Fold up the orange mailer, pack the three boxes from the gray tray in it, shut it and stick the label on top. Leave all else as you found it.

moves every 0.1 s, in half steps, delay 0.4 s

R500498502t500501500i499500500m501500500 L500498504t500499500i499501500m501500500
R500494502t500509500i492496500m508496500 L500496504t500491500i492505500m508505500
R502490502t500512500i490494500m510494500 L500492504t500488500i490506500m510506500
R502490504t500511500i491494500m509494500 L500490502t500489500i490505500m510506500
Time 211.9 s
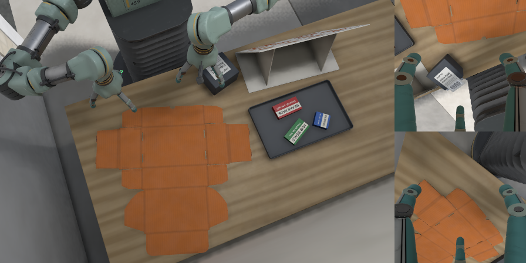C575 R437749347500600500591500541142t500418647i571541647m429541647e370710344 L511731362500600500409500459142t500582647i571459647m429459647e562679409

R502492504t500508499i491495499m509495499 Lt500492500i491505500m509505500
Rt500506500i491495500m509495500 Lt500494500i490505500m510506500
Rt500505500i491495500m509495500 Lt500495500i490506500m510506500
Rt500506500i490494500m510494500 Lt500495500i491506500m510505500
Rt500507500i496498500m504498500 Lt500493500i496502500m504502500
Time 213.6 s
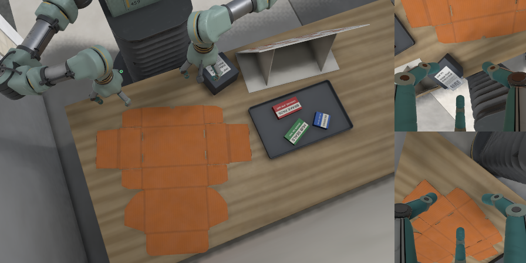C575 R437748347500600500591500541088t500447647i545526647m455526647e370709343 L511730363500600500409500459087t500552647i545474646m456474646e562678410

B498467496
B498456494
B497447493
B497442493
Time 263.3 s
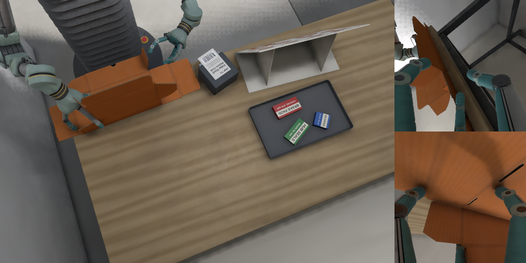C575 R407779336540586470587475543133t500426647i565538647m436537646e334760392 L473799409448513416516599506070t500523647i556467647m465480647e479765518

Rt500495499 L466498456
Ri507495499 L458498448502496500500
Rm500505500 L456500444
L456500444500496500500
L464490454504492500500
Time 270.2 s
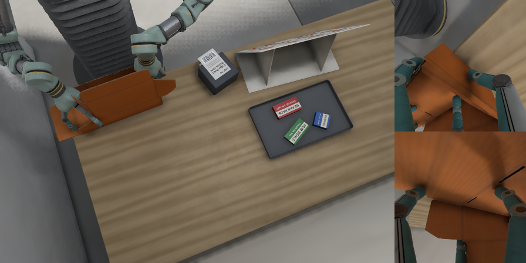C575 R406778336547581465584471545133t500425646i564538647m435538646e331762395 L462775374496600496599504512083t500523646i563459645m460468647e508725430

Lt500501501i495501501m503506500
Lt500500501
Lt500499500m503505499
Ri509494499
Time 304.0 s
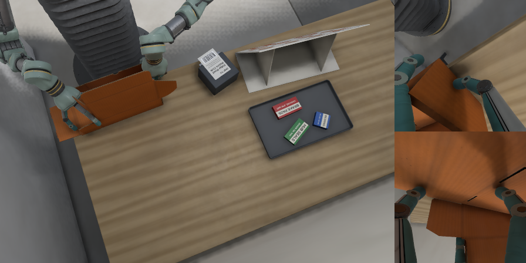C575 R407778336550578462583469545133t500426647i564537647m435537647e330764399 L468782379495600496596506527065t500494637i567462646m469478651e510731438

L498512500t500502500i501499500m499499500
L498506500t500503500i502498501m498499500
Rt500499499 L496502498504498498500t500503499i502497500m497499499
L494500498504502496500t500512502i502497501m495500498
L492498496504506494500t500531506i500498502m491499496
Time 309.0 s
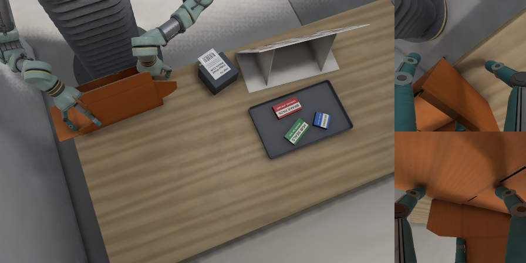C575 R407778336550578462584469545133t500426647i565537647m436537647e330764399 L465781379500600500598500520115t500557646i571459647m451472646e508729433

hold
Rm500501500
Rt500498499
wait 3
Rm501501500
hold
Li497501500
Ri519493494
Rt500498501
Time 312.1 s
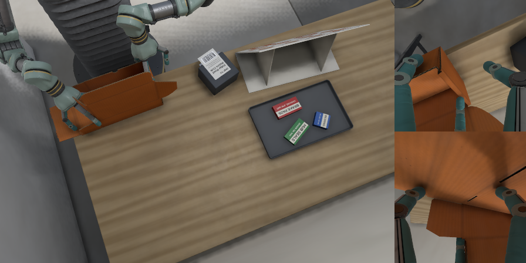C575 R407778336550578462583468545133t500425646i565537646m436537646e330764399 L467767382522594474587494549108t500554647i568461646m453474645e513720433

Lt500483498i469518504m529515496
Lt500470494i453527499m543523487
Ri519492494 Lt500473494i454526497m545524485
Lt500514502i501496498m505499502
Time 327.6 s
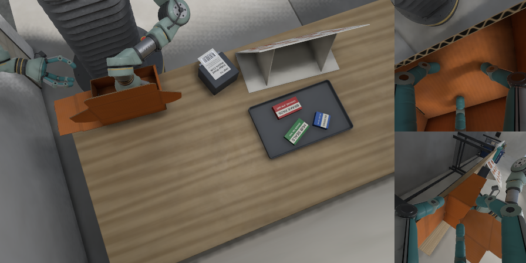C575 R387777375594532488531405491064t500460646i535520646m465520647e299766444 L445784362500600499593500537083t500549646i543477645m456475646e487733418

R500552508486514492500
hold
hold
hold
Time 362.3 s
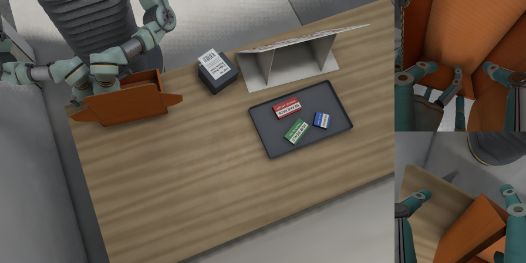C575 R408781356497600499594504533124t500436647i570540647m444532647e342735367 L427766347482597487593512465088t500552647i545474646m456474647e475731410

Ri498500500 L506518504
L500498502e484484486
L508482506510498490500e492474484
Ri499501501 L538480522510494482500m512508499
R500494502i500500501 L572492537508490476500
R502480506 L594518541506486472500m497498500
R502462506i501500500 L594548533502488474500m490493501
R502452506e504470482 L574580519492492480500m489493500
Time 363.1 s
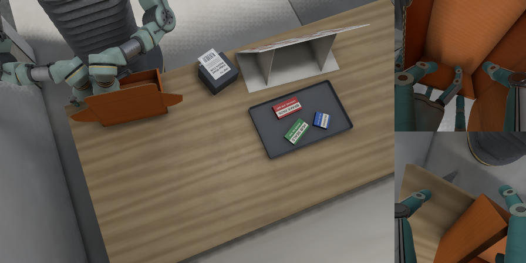C575 R408781355496600499594504533123t500436647i569540646m444532647e342735367 L427765348484598489593511466083t500552647i545474646m462479647e475728409

R500454504 L548592506482498486500m492495500
R500468502 L524568500484502492500e492570542
R500482502 L510536500
hold
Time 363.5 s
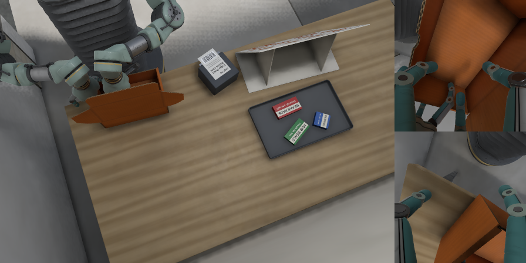C575 R408778356496600499594504533124t500436647i570541647m444532647e342732365 L442769353499600491596498473084t500552647i545474646m461478647e483729413

hold
hold
hold
hold
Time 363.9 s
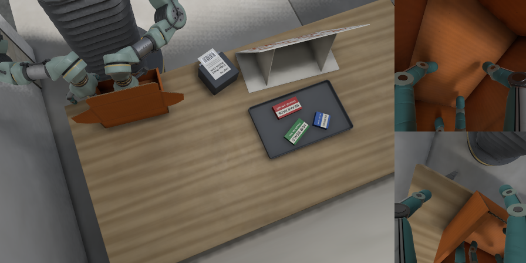C575 R408773356496600499594504533124t500436647i570541647m444532647e342729364 L446780353504599484596492473088t500552647i545474646m455474647e483738419

hold
R500496506
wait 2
Ri498499500
Ri497498500
Ri495497499
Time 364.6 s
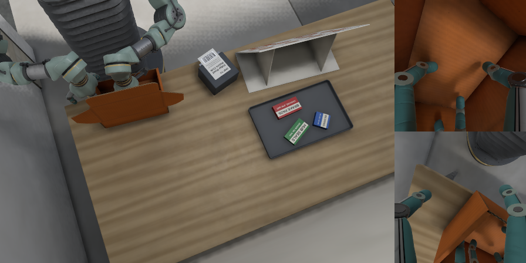C575 R408773356496600499594504533124t500436647i570541647m444532647e342729364 L446780353504599484596492473088t500552647i545474646m455474647e483738419

Ri495497499
Ri495497499
Ri495497500
Ri495497500
Ri494497500
Ri495497500
R500484502500502500500t500503499i496497500m505497500
R502440504500506500500t500510499i490494500m511494500
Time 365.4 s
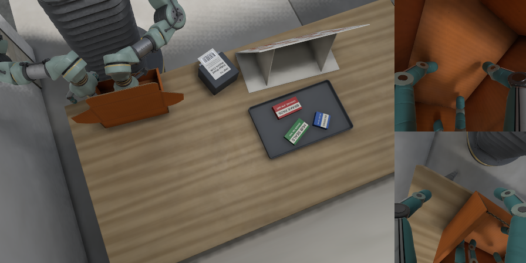C575 R408773356496600499594504533116t500436647i560535646m444532647e342729364 L446780353504599484596492473088t500552647i545474646m455474647e482738419

R490400504500510498500i490494500 L502496500
R452392506500512498500t500508500i495497500m505498500e452410468 L504498490498498500500
R408412507500514498500t500499500i499499500m501499500e410426483 L504498480
R372438509500514498500t500504501i486492500m514492499e376450503 L502500472500498500500
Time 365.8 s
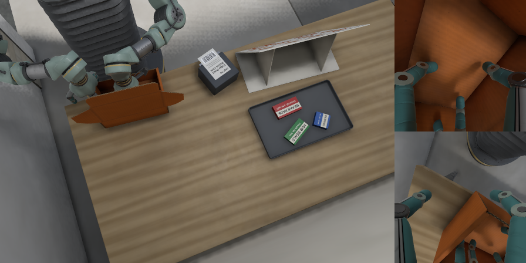C575 R408772356496600500594504533109t500438647i555532646m446531647e342726362 L446780353504599484596492473088t500552647i545474646m455474647e483738419

R354454509500514498500t500495500i499499500m501499500e362462519 L506500464500496498500
R348464509500512500500t500499500i498499500m500499500e354468533 L514498450500492498500
R348468509502512500500t500501500i504503500m494503500e354472547 L527498436500486500500
R348468511502512500500t500504500e355472559 L535498426498484500500
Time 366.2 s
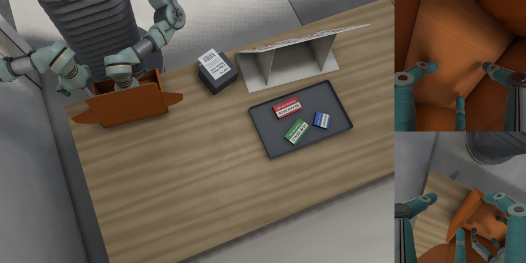C575 R400757357497600499596503526093t500445646i548527646m454527647e330713358 L447780351504599483596492473088t500552647i545474646m455474647e481737418

R350468511502512500500i502501500 L533496430498484500500
R348468511500512500500 L522496454
R348468511500514500500 L510486488500490500500
R500498504500498500500 L490496510500502500500 B500500499
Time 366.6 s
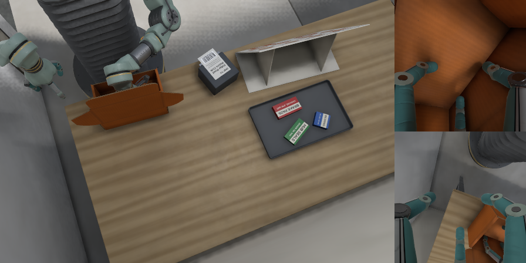C575 R375751357499600499598501519088t500445647i544526647m456525646e305708365 L449780342505599485597491478088t500552647i545474646m455474647e476733413

hold
hold
R500498502
hold
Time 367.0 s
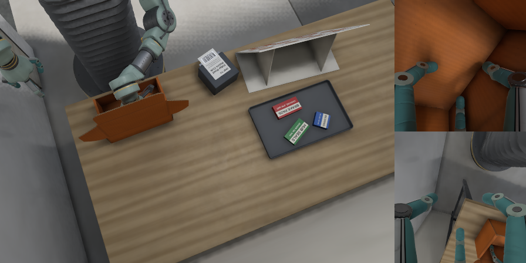C575 R364749358499600500599501516089t500447647i545526647m455526646e297706369 L453780335506599485598492485088t500552647i545474646m455474647e474730410

R506498502 L496488508502496500500
R522502498 L488452530508478506500
R542506494 L480410552516460510500
R560506491 L491376562522444512500
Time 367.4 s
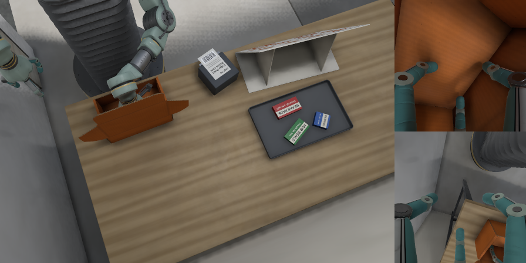C575 R364749359499600500598501517089t500447647i545526647m455526646e297706369 L452780336506599485598492482088t500552647i545474646m455474647e474731410

R568506491 L513366566522434512500
R570506491 L541390576516416510500
R564506493 L559422591510400508500
R544502496 L573452607506388504500
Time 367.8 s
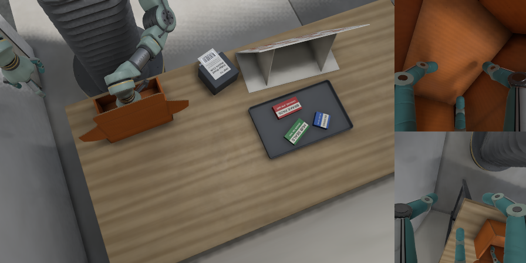C575 R367750358499600500598501517089t500447647i545526647m455526646e302707366 L449773341504599490600496495088t500552647i545474646m455474647e477727409

L581466617504384504500
L585474621502382502500
L585476621502382502500e615452595
L585478621502380502500
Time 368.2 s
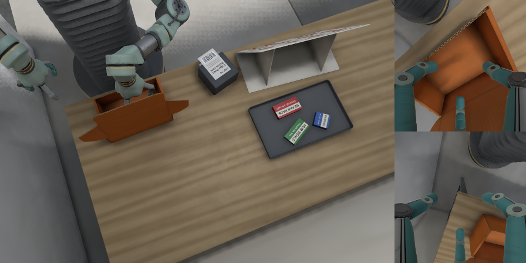C575 R378751356499600500598501517089t500447647i545526647m455526646e312708362 L455756353501600498591500541088t500552647i545474646m455474647e494714413

L585478619502380502500
L587480619502380502500
L579480611502390502500e575456613
R500498502 L555486580502422502500
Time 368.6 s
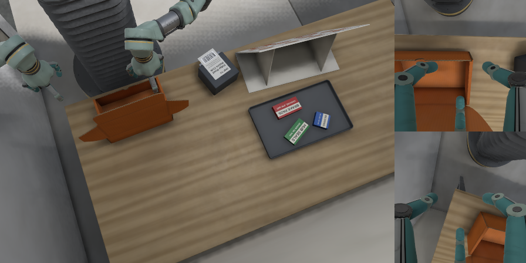C575 R380751356499600500598501517089t500447647i545526647m455526646e313708362 L469752371500600499548501588088t500552647i545474646m455474647e514705428

hold
L510496516502484500500
hold
hold
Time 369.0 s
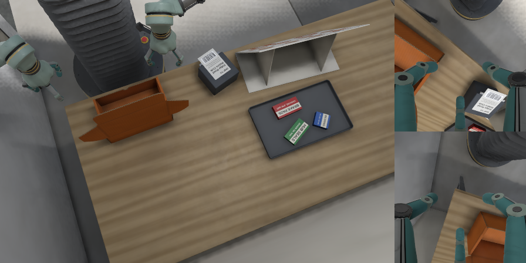C575 R380751356499600500598501517089t500447647i545526647m455526646e313708362 L482749390500600499485501599088t500552647i545474646m455474647e527698446

hold
Le500488496
Le502466496
Le504450498
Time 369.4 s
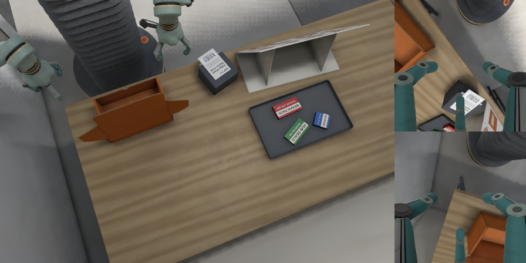C575 R380751355499600500598501517089t500447647i545526647m455526646e313708362 L484749393500600500473500596088t500552647i545474646m455474647e528697448

Le502440496
Re504504500 L498496502e500434494
Le498432496
Le492430490
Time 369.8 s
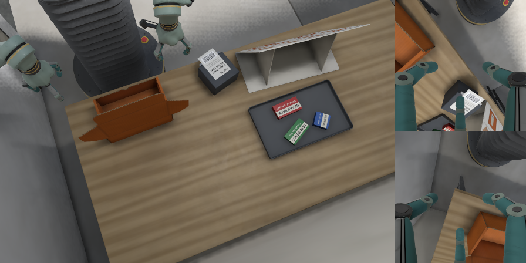C575 R380751356499600500598501517089t500447647i545526647m455526646e313708362 L484749393500600500473500596088t500552647i545474646m455474647e529693448

Le490432490
Le486428488
Le484430488
Le480426488
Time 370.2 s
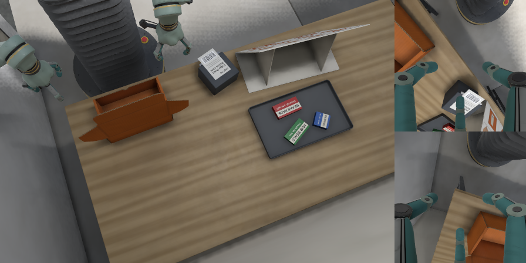C575 R380751356499600500598501517089t500447647i545526647m455526646e313709362 L484749393500600500473500596088t500552647i545474646m455474647e529682447

Le476426486
Le472426484
Le468428482
Le472442484
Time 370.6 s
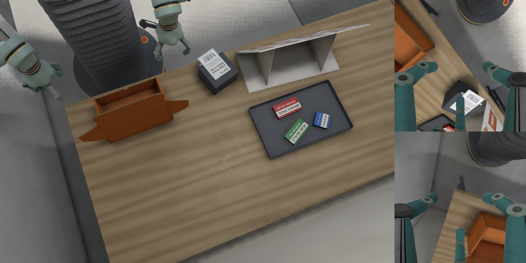C575 R380751356499600500598501517089t500447647i545526647m455526646e313709362 L484749393500600500473500596088t500552647i545474646m455474647e527670446

hold
hold
hold
hold
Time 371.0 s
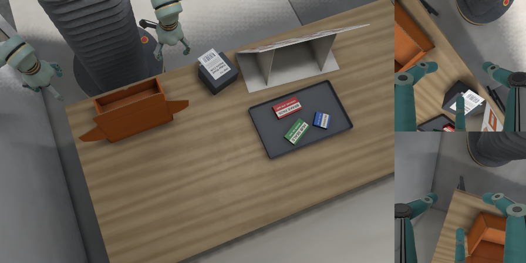C575 R380751356499600500598501517089t500447647i545526647m455526646e313709362 L484749393500600500473500596088t500552647i545474646m455474647e522658444

hold
B501504498
B503512491
L504498502 B506522483
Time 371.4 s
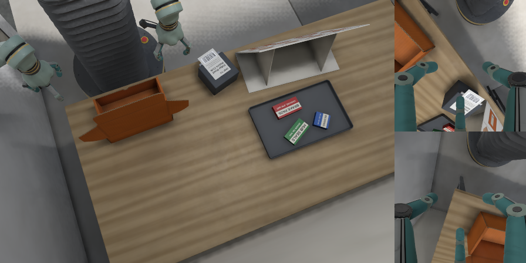C575 R380751356499600500598501517089t500447647i545526647m455526646e313709362 L484749393500600500473500596088t500552647i545474646m455474647e521656443

B509532475
B511542469
B513550463
B516556458
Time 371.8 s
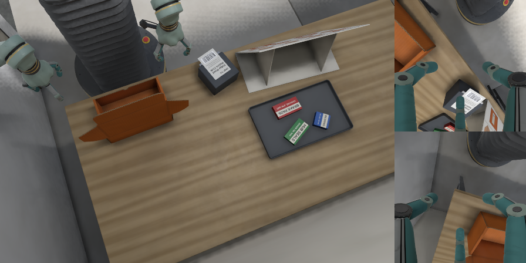C575 R381752356499600500599501515089t500447647i545526647m455526646e315709364 L486748391500600500476500597088t500552647i545474646m455474647e525656440

B518561454
B519564451
B519565450
B519565450
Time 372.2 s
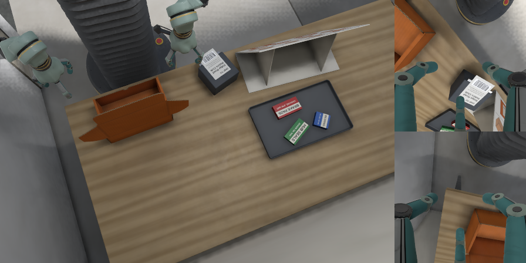C575 R391751360499600500600501504089t500447647i545526647m455526646e325709375 L499749384500600500486500599088t500552647i545474646m455474647e542656428

B519564451
B518561453
B516556457
B514549463
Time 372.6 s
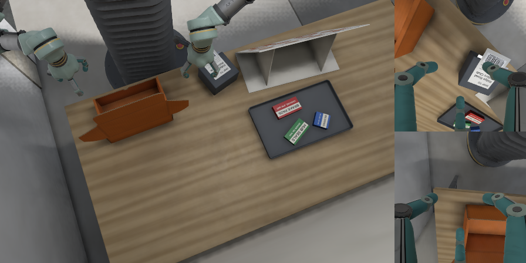C575 R403751363499600500599501489089t500447647i545526647m455526646e340709388 L513749370500600500501500600088t500552647i545474646m455474647e562656408

B511542469
B509533475
B506523482
B503513490
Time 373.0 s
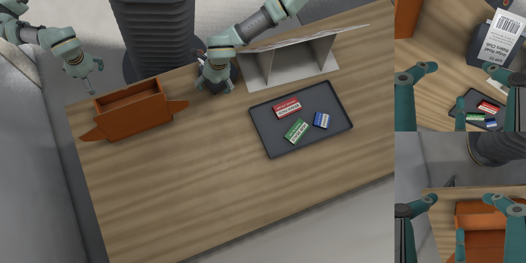C575 R414751364499600500597502477089t500447647i545526647m455526646e354709397 L525749357499600500514500599088t500552647i545474646m455474647e578656389

hold
hold
hold
hold
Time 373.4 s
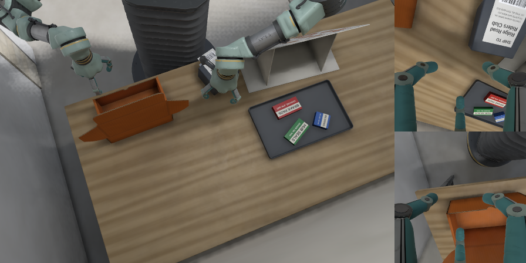C575 R419751364499600501596501471089t500447647i545526647m455526646e361709401 L529749351500600500520500598088t500552647i545474646m455474647e583656379

hold
R476496510t500503500i497498500m503498500 L554512486500486500500t500503500i503499501m497498500e546544516
R448496520t500512500i490494500m511494500 L604526473500472500500t500506500i504497501m495497500e590588539
R424496527t500512500i490494500 L648538467500460500500i504498500e615602563
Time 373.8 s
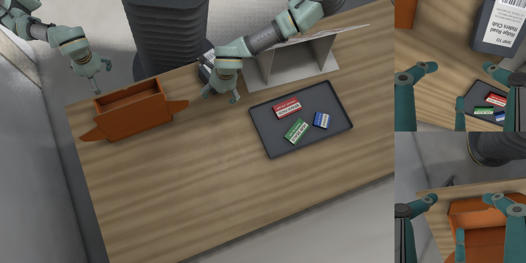C575 R418751365499600500596501471089t500447647i545526647m455526646e361709401 L528748351500600500520500598088t500552647i545474646m455474647e584656380

R420496529t500512500i490494500m511494500 L666544473500456500500e603590571
R416496529t500504500i497498500m503499500 L672548487500454500500e593576581
R414498527t500509498i489494498m511494498 L672550499500454498500e581566583
R414498527t500504500i497499500m503499500 L670550509500454498500
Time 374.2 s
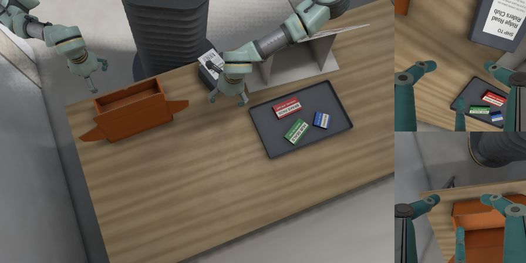C575 R412751367499600500596501471071t500457647i538522647m462522646e357708406 L540752348499600500508500600097t500557647i549472647m451472647e595666385

R414498527t500504500i496498500m504498500 L670550513500456498500
R414496527t500509498i488493497m511493497 L670550517500456498500
R420496527t500501500i499499500m501499500 L660546517498458498500
R442496522m498501501 L616532515498468498500
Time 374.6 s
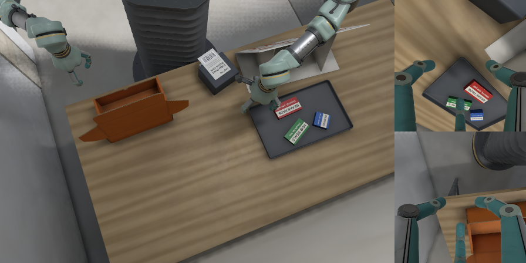C575 R398751371499600500596501471052t500466646i529517646m471517646e349708418 L568760346499600500482499598099t500558647i550471647m451471647e609677399

R468498512 L564516511
hold
hold
L500498500500500500500
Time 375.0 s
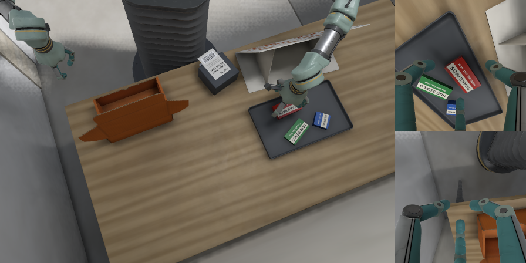C575 R385751375499600500596501471047t500468646i527516646m473516646e343706429 L595768349500600500459500591099t500558647i550471647m450471647e617683410

hold
hold
hold
hold
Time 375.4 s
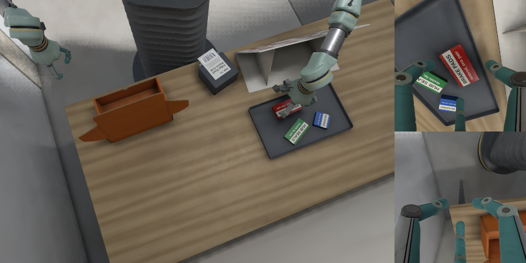C575 R384751375499600501596501471050t500467646i529516646m471517647e343706430 L597769349500600500457500590099t500558647i550471647m450471647e617684412

R498498502
L496496502
hold
R498498504
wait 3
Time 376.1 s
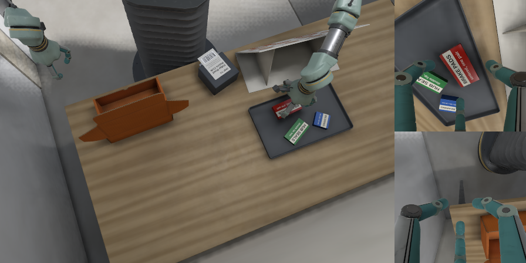C575 R384751375499600501596501471050t500467646i529516646m471517647e343706430 L597769349500600500457500590099t500558647i550471647m450471647e617684412

L510528484500502500500
L520558470
L520568470
L514556482
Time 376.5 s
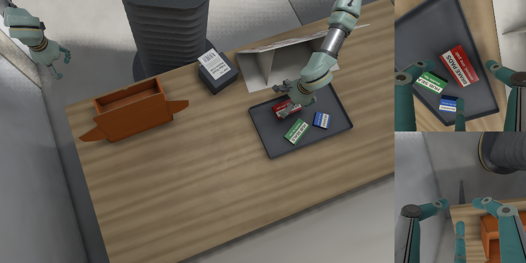C575 R383751375499600501596501471050t500467646i529516646m471517647e342705430 L596769349500600500457500590099t500558647i550471647m450471647e617684411

L506542494
L502532502
L500522504
hold
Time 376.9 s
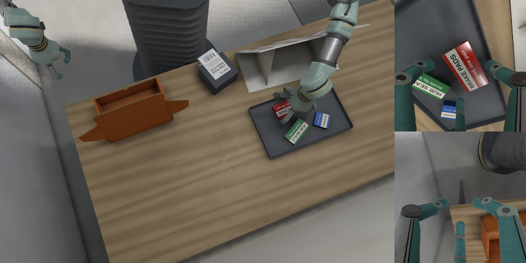C575 R383751375499600501596501471050t500467646i529516646m471517647e342706430 L599778344500600501458499591099t500558647i550471647m450471647e614687406

hold
hold
hold
hold
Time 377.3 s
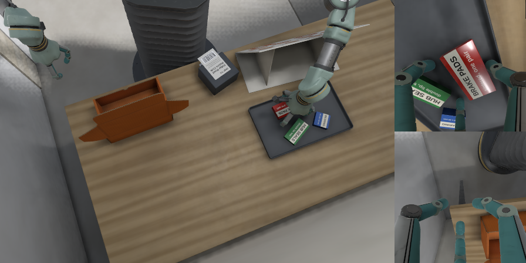C575 R383751375499600500596501471050t500467646i529516646m471517647e342705430 L600783345500600500458500591099t500558647i550471647m450471647e614689405

Lt500490500i493504500m507504500
Lt500486500i489506500m510506500
Lt500500499i489506500m510506500
Lt500506500i489506500m510506500
Li490506500m510506500
Li490506500m511506500
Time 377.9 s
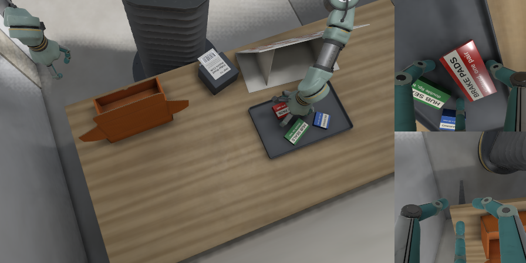C575 R383751375499600501596501471050t500467646i529516646m471517647e342705430 L600783344500600500458500591092t500553647i547473647m453473647e614689404

Li491506500m511506500
Lt500495500i497502499m504502499
Lt500488499i492505497m508505497
Lt500482498i486508494m513508494
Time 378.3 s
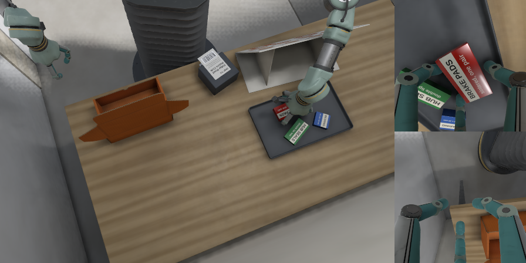C575 R383751375499600501596501471050t500467646i529516646m471517647e342705430 L600783344500600500458500591075t500556647i534480647m465480647e614689404

Lt500483498i485509495m514509495
Lt500483498i488510496m512510496
Lt500482497i493510497m507510497
Lt500483498i497510498m503510498
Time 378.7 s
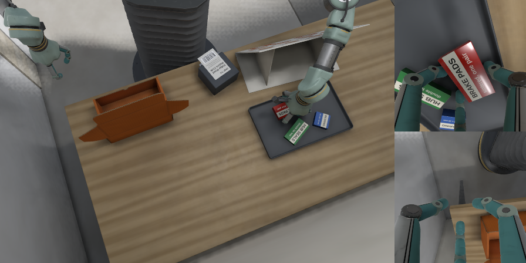C575 R383751375499600501596501471050t500467646i529516646m471517647e342705430 L600783344500600500458500591060t500552647i527484645m473483646e614689404

L498488502i497511497
L498476502e500486498
L500448502i498512497m503511497
L500416502
